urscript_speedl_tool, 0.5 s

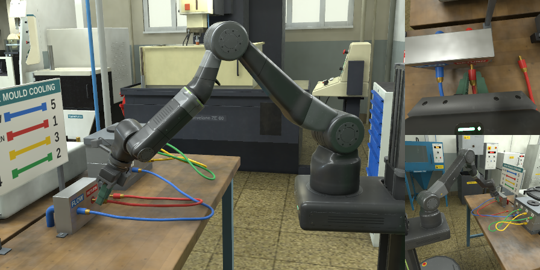R -309 465 1159, -46 88 12, 26 1 97, 17. Base. Camera 527, -1 23 97, 100 3 0

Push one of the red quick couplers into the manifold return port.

speedl(in_tool([0.022, 0.001, 0.011, 0.00, 0.00, 0.00]), a=5)
rq_move(254)
set_base([0.000, 0.000, 0.000])
